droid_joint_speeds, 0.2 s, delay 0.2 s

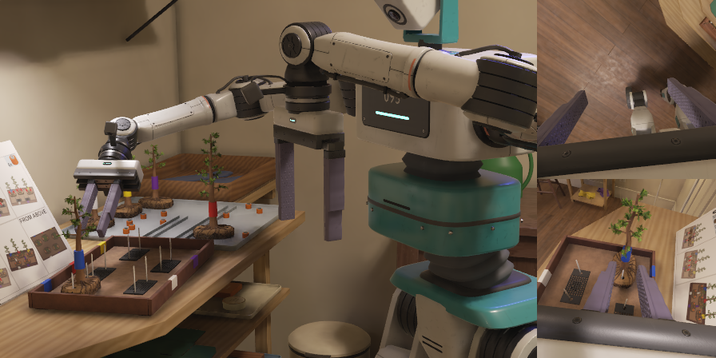R joints 73 70 -84 70 141 -53 -76, 590 -375 122, 49 65 -58, 80 -60 0, 33. L joints 106 42 -86 109 -74 99 -111, 408 165 231, 0 0 -100, 0 -100 0, 128. Torso joints 362. Base. Camera 1029 1283 559, -44 -88 -20, -89 45 -2

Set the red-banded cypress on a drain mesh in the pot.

[0.12, 0.42, 0.15, 0.06, -0.05, -0.42, 0.05, 0.74, 0.00, 0.00, 0.00, 0.00, 0.00, 0.00, 0.00, 0.00, 0.000, 0.000, 0.000, 0.00]
